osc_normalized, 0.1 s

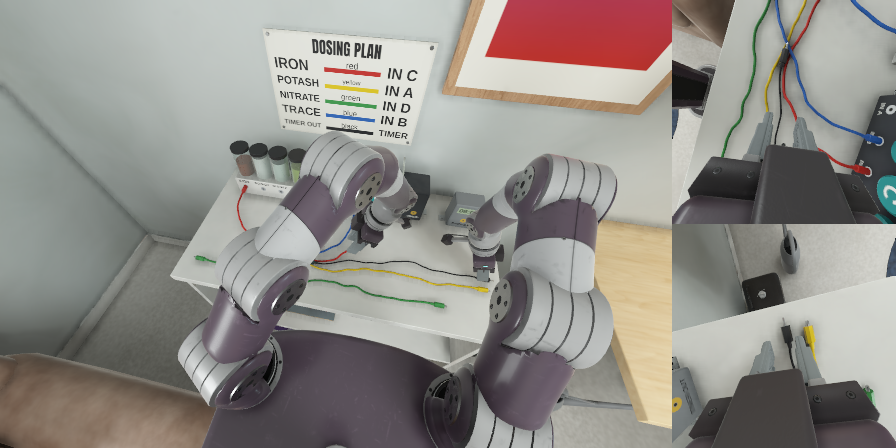R 442 -327 40, -3 -36 -93, -100 6 1, 32. L 421 47 102, -6 39 -92, 99 13 -1, 32. Base. Camera 15 13 757, 57 12 -81, 20 -98 0

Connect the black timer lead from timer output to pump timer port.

[-0.011, -0.015, -0.012, 0.003, -0.014, 0.042, 0.32, 0.000, 0.000, 0.000, 0.000, 0.000, 0.000, 0.33, 0.000, 0.000, 0.000]
